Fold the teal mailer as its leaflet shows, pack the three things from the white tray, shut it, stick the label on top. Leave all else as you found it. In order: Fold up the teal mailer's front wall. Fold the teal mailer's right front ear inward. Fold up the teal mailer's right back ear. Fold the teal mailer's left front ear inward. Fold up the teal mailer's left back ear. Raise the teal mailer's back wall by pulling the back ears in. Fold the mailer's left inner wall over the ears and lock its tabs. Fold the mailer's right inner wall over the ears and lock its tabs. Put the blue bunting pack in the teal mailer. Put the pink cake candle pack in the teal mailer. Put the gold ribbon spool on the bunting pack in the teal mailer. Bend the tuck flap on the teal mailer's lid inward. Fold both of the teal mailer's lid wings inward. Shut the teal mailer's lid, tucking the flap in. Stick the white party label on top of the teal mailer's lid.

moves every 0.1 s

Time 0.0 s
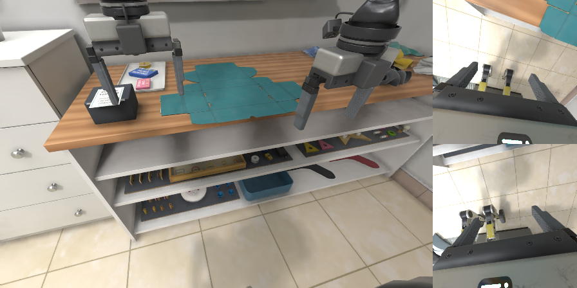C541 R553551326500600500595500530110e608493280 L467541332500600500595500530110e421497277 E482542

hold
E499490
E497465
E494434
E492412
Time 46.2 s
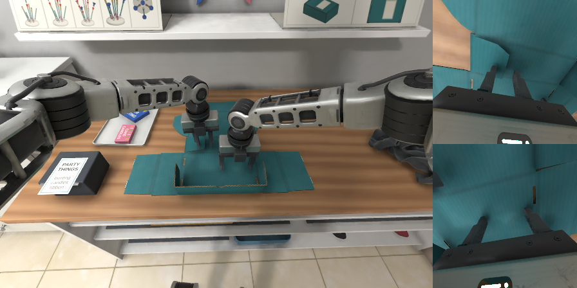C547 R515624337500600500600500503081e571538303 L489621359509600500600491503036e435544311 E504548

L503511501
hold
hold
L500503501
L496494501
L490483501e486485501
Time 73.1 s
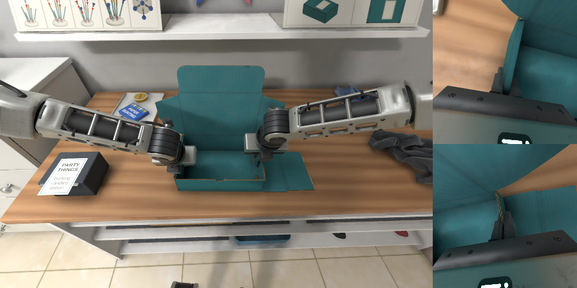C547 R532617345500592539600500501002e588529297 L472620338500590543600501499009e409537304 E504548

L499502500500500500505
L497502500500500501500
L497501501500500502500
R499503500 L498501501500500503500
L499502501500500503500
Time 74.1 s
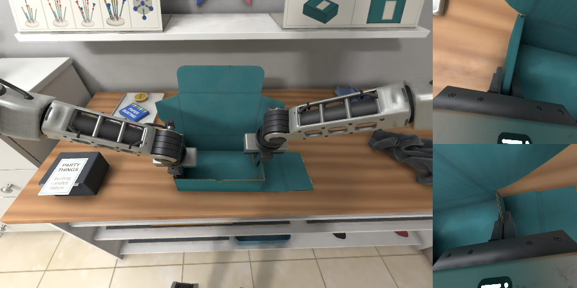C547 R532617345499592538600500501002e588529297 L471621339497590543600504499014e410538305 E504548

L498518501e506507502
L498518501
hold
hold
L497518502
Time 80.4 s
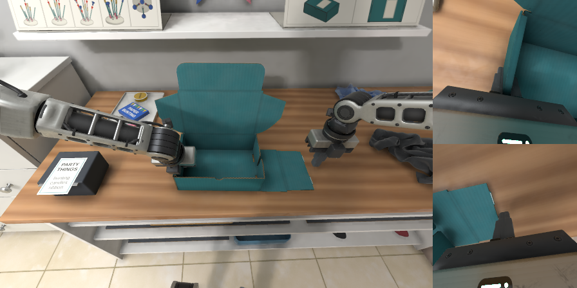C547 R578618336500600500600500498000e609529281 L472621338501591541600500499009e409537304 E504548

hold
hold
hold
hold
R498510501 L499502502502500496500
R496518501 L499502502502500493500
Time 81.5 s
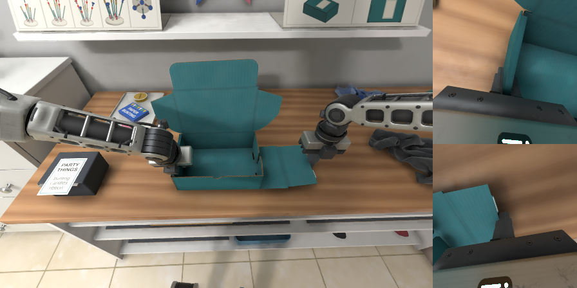C547 R573619336501600500600499498000e607529284 L471621338505591541600495499009e406537302 E504548

R486477500
R482474500 L502502502503500502500
R479471500 L502501502503500502500
R475473500e492484506 L502502502502501501500
R472476501 L502502502502501501500
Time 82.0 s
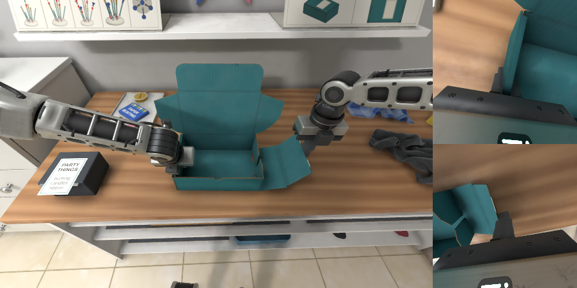C547 R564605337501600500600499498000e606523285 L471622338500591541600500499009e408537303 E504548

R469480501
R467483501
R465487501
R463491501
R461494502e475495516
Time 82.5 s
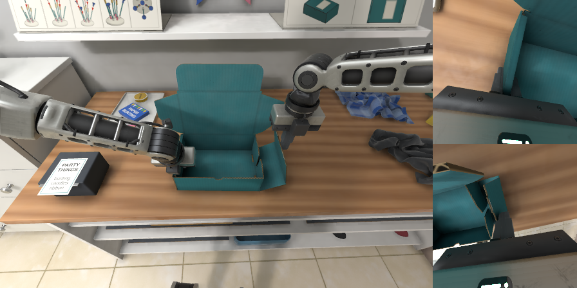C547 R545598337501600500600499498000e597519291 L471622338500591541600501499009e409537304 E504548

R460497502e473496516
R463500502e475500514
R467503501e477502512 L502501502503501500500
R472507501
R478510501
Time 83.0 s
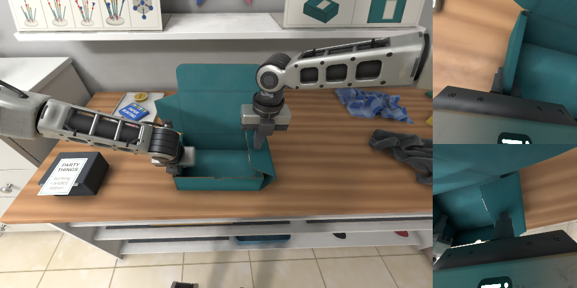C547 R528599337501600500600499498000e584519298 L471622338500591541600501499009e409537304 E504548

R485512501
R489511501
R494509500
R499507500502500500500
R506503501508500499500
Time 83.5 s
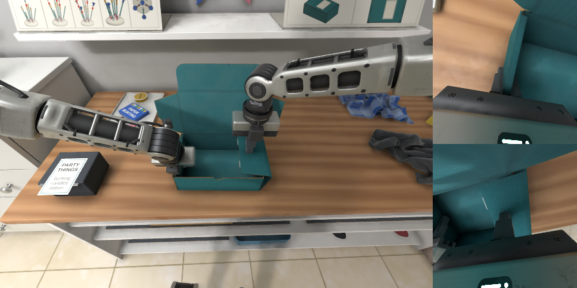C547 R524603337501600502600499498000e580522300 L471622338500591541600501499009e409537304 E504548

R513500501515500498525
R516498501519499498500
R515499501519499498532e512485492
R515499501518500500500e515490491
R514500501517500504528e520498489
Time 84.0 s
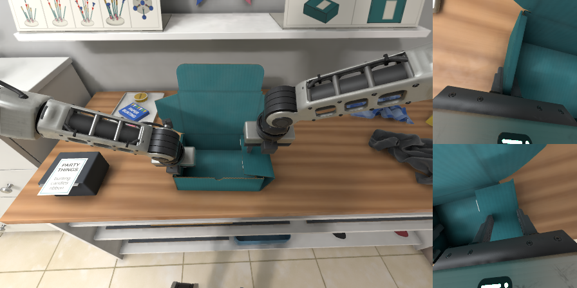C547 R532602338502593536600499498066e588515296 L471622338500591541600500498009e409538304 E504548

R509506501511500510500
R503510500504500514500
R501508500501500510500
hold
hold
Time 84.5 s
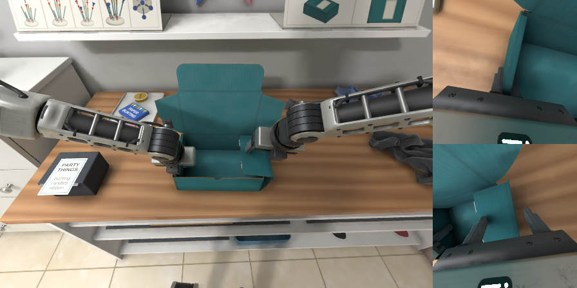C547 R533604338487589543599515498079e598519290 L471622338500591541600501498009e409537304 E504548

R501503500
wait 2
R494504500499500500500
R488504501499500500486
R485504501499500500500 L501501501
R490505501499501499486
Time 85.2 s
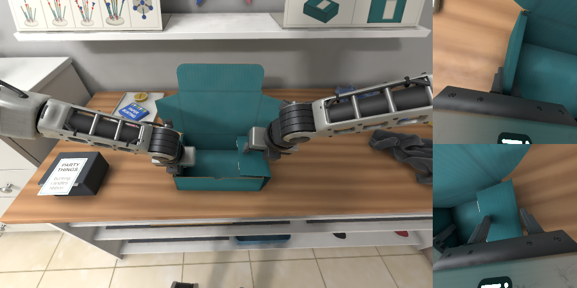C547 R529605338487589543599516498052e596520292 L471622338500591541600501498009e409537304 E504548

R492512500499500496500
R497519500499500492500
R499522500500500489500e478506513
R501522500500500489500e475507513
R501522500499500493500
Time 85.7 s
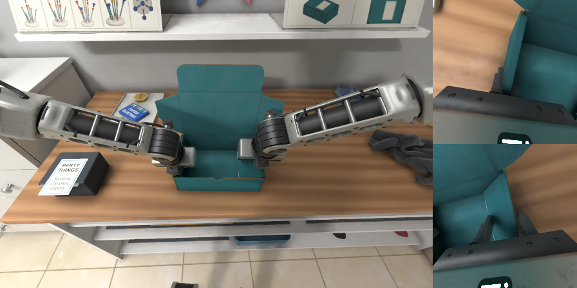C547 R527615338500591542600501497051e586524298 L471622338500591541600500498009e409538304 E504548

R502520500499500497500
R504514500
R505508501500500499487e506509498
R506504501
R508502501500500500486
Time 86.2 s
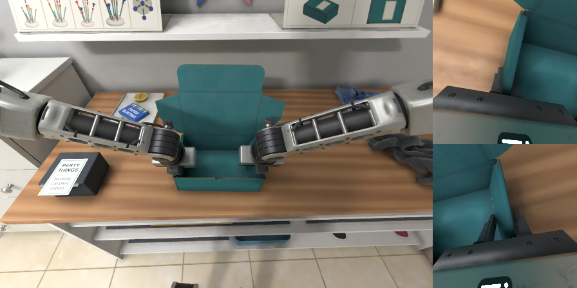C548 R529620338501591542600500498029e586529298 L472622338501591541600500498009e409538304 E504548

R506502501
R506504500500500498490
R506507500500500498490
R505511500500500497490
R505512500
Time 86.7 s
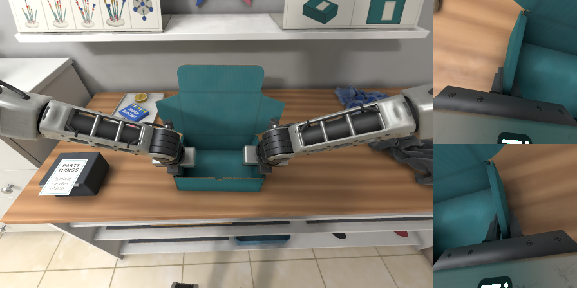C547 R531621338497591542600504498017e589530297 L472622338500591540600500499009e409538304 E504548

Re496509502
hold
R504511500499500496492
hold
hold
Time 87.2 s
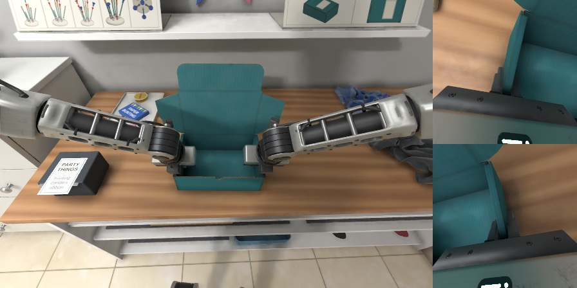C547 R532620338499591542600502498010e589530297 L472622338500592540600500499009e409537304 E504548

hold
R501511500499500498496
hold
R501512500
R501514500499500498504
R501517500
R501520500
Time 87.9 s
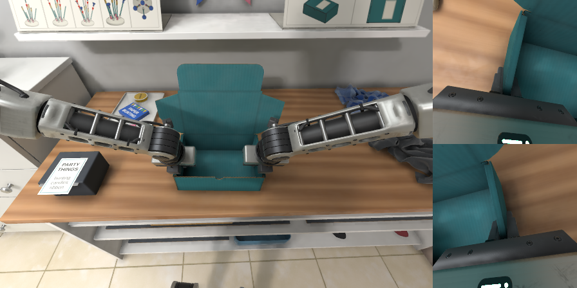C547 R532620338500591542600501498009e589530297 L471622339500592540600500499009e409537304 E504548

R501523500499501499500
hold
R501523500499501499510
R501523500499501499504
hold
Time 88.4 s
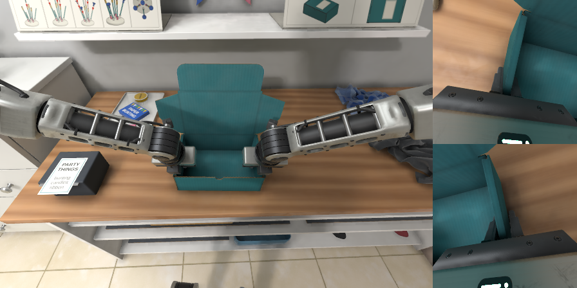C547 R531622338500592540600501498014e588531298 L472622338500592540600500499009e409537304 E504548

hold
R502517503
R502518503
R502519503
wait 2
R503511504
R503504504503500498500
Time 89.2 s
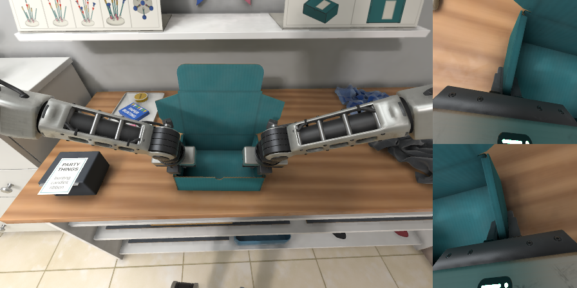C547 R531622337499592539600501499013e588531297 L472622338500592540600500499009e409537304 E504548

R503502505
hold
hold
R502504504502501499493
hold
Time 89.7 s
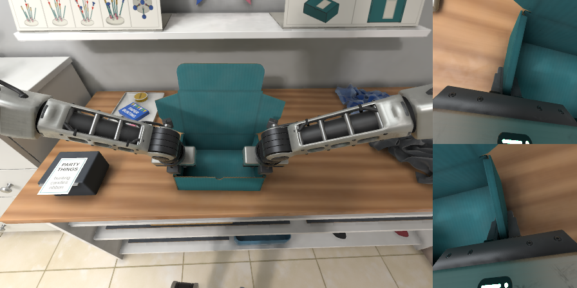C547 R532621338500591540600501499010e589531297 L471621338500591541600500499009e409537304 E504548

hold
R501505503
R501505503502500500497
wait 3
R501509503
R502513503
R502516503
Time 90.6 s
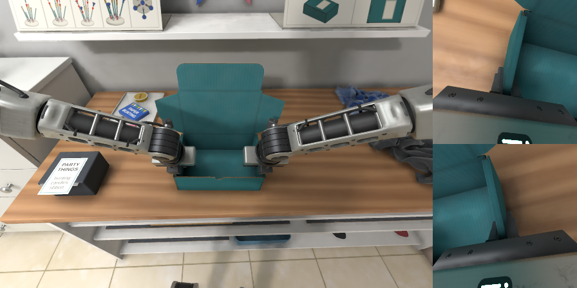C547 R532621338500591540600500499009e589531297 L471621339500591541600500499009e409538304 E504548

R503519503
hold
R503519503503501500504
hold
hold
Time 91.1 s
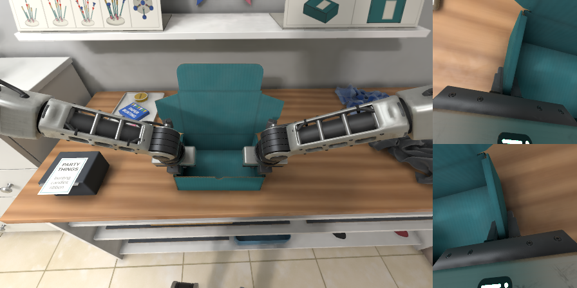C547 R531622338500592539600500499013e588531298 L472622338500592540600500500009e409537304 E504548

R504517503
R504518503
hold
hold
R503508503 L500499503504501500525
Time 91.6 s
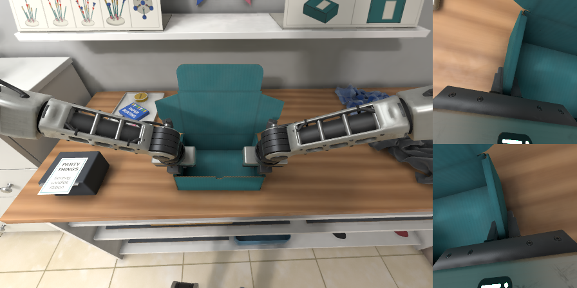C547 R531622338499592540600501499013e589532298 L471622339500592540600500500009e409538304 E504548

R503499504503500499495e498497501 L500497504504500500500
R501497504e498496501 L499496503
L500494502
L500486500
R500499501501500500497 L500477500
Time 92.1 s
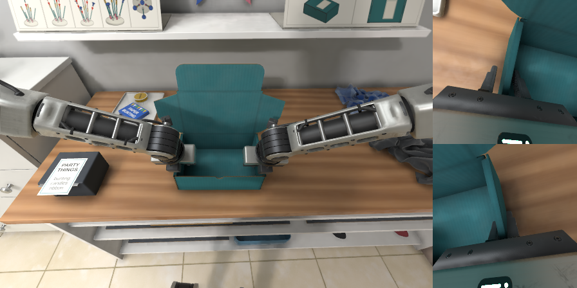C548 R532621338500591541600500499009e588530297 L471618339500590543600500500034e408536303 E504548

L500465500
R500499501501501500500e501500500 L499457498499500500500e492473496
R500500500501503500500 L493461487494501500500
R500500498500506500500 L487470476489502501506
R499500497500510500500 L483481467484502501500
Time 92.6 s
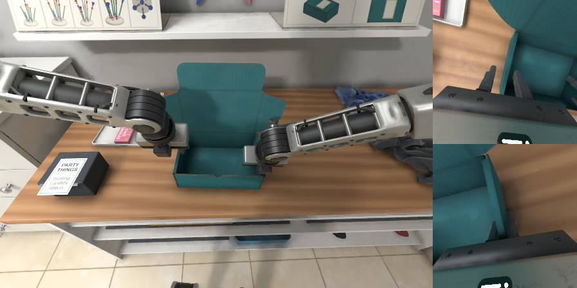C548 R532621338502591542600500495009e588531297 L469598333500593536600500498040e402524299 E504548

R499500497501512500500 L481488463482502501500
R499500498501511500500 L480491462482502501500
R499500498500508500525 L481492463482503501500e482495484
R500502499500504500500 L484493470486502501500e487495487
R500504499 L489496479490501501500e491496491
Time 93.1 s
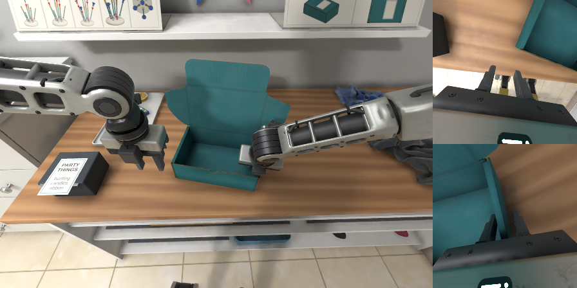C548 R531621337509591541598500479034e585533298 L459593315500600506600501493040e392521291 E504548

R500500500 L494498489494501500500e496498495
R500496500 Le498500498
R501487500
R500477500 L500501500
R500463500e505475497
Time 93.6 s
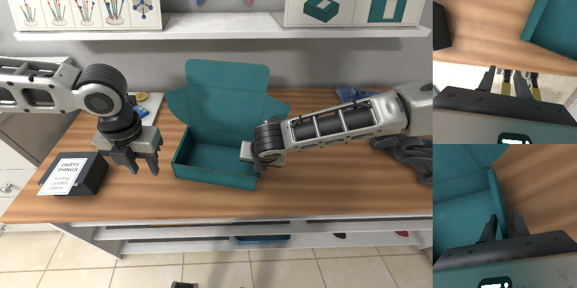C548 R531616337509591541598500479034e587530298 L457592312500600501600500492040e391520289 E504548

R502455498499500500500
R510460486494499501500
R519471471488497501506
R526481461484495502500
R529488456483494503500
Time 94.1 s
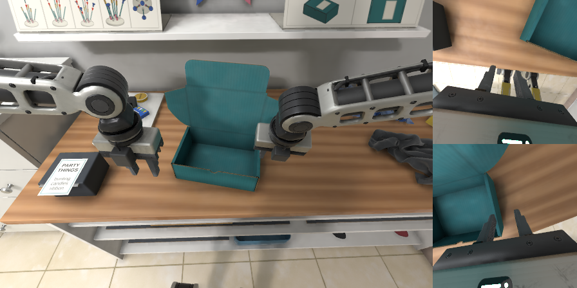C548 R538598326506596528599499483040e599518289 L457593312500600501600500493040e391520290 E504548

R530491455482494503500e533494469
R528491457483495502500
R521493467486496501500
R514496478491497501500
R508499487494498501500
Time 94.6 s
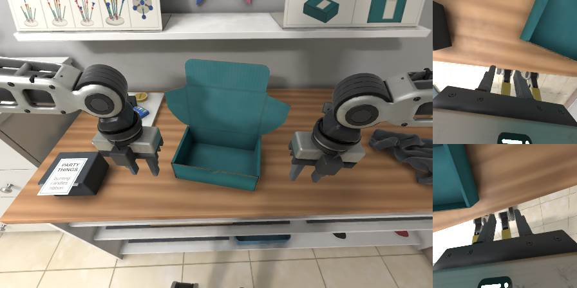C548 R551593307500600503600500492040e613516275 L457592312500600501600500493040e391520289 E504548

R505499493
hold
R501500499
hold
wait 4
L499500499
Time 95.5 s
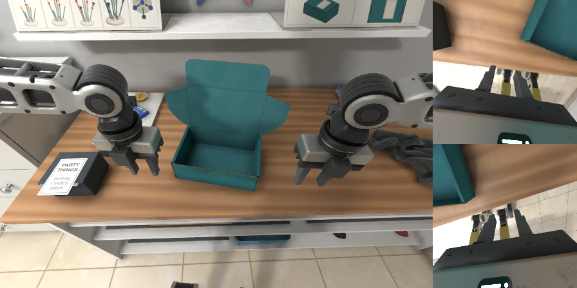C548 R552592305500600500600500492040e614516274 L457592312500600501600500493040e391520289 E504548

hold
hold
hold
B497500497
B490500487
B479501472
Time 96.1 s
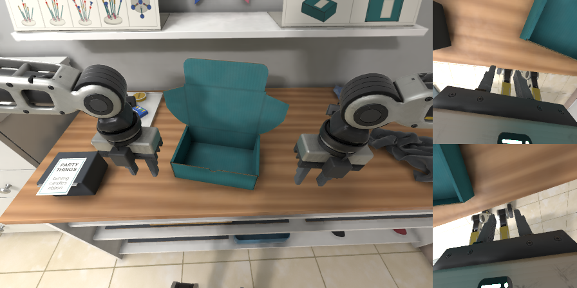C548 R552593305500600500600500492040e614516273 L457592311500600501600500492040e391520289 E504548

R501500498500500500500 L501499499 B467501458
L501499499 B457502446
B451503437
B446504430
L500500500 B444504427
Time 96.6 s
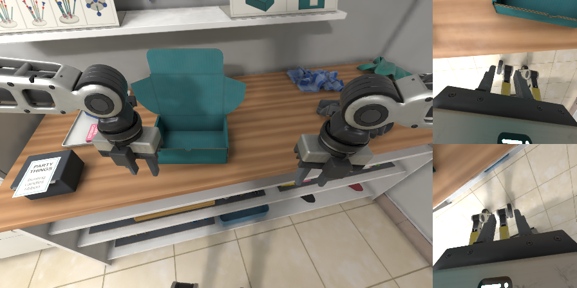C548 R552593305500600500600500492040e614516274 L457592311500600501600500493040e391520289 E504548

B444503428
B448503431
B453503438
B460503447
B469502459
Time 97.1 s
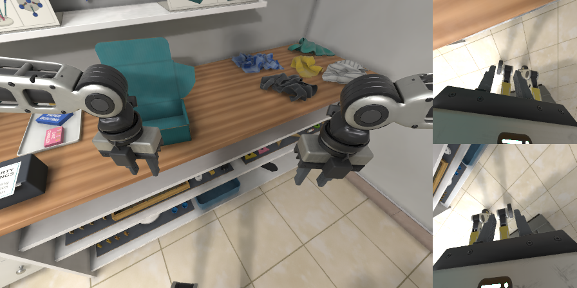C547 R552593305500600500600500492040e614516274 L457592312500600501600500493040e391520290 E504548

B479501473
L499501501 B490500488
R499500502 B498499500
B502499508
B501500515
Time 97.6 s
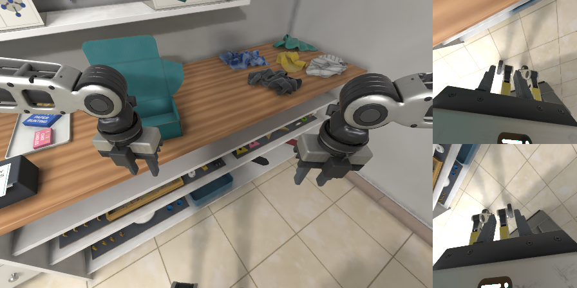C548 R552592305500600500600500492040e614516274 L457592311500600501600500492040e391520289 E504548

B500500521
L499500499 B499500527
B500500533
L499500500 B500500540
R499500500 B500500546
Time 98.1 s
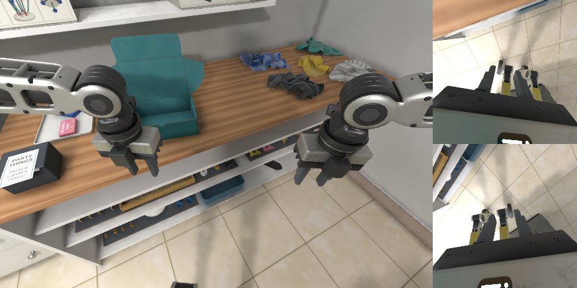C548 R552592305500600500600500492040e614516274 L457592311500600501600500493040e390520289 E504548

R499500500 B499500551
B500500555
B500500560
L500500500 B500500565
L500500500500499500500 B500500569
